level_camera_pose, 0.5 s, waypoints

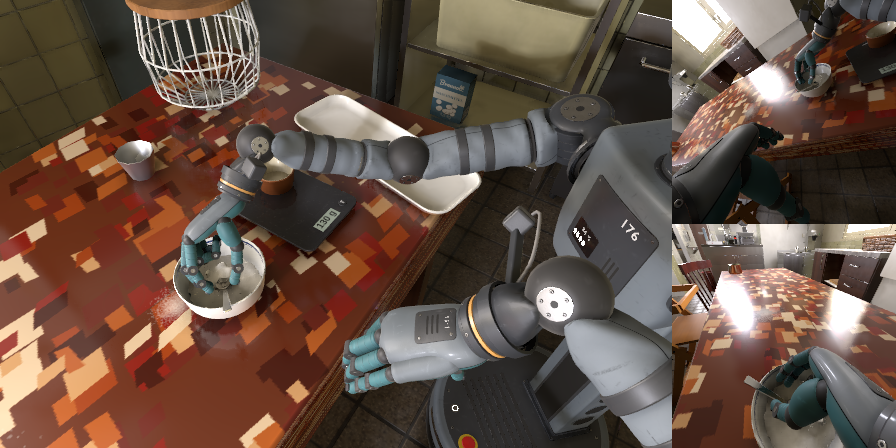R -183 600 411, 18 81 -55, -95 0 -31, 25, tips 15 27 124, 24 67 125, 6 67 125, -10 41 66, -21 39 59. L 80 501 226, 0 100 0, 99 0 -15, 96, tips 15 12 123, 21 -106 124, 4 -106 125, -13 -107 122, -28 -104 102. Camera 1443, 0 75 66, 100 0 0
R454650353518581445405500469025t500500500i500500500m500500500r500500500l500500500 L520625307500600500599500485096t500500500i500500500m500500500r500500500l500500500

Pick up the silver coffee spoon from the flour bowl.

R455655350518581445405500469023t500501500i500499500m500499500r500499500l500500501
